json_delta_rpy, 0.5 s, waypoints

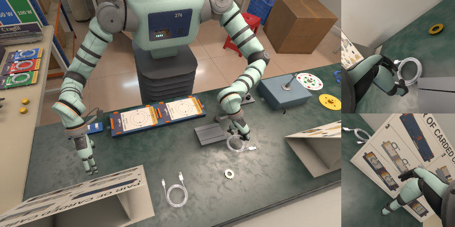R 523 -403 108, 0 0 -100, 100 0 0, 81, tips 13 -10 103, 18 89 104, 3 90 105. L 551 181 29, 0 0 -100, -80 -61 1, 17, tips 14 -19 90, 14 -59 91, 5 -37 62. Base. Camera 832 -222 723, -56 18 -81, 28 96 2

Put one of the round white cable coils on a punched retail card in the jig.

{"right": {"position": {"x": -0.2, "y": 0.0, "z": 0.1}, "thumb": {"thumb_x": 0.0, "thumb_y": 0.1, "thumb_z": 0.0}, "index": {"index_x": 0.0, "index_y": -0.1, "index_z": 0.0}}, "left": {"position": {"x": 15.5, "y": 21.0, "z": -0.4}, "rotation": {"roll": 0.3, "pitch": -0.2, "yaw": 33.3}, "thumb": {"thumb_x": 0.0, "thumb_y": 0.2, "thumb_z": -0.2}, "index": {"index_x": 0.0, "index_y": -0.2, "index_z": 0.1}, "middle": {"middle_x": 0.0, "middle_y": -0.2, "middle_z": -0.6}}, "base": {"forward": 0.1, "left": 0.2, "turn_left": 0.0}}
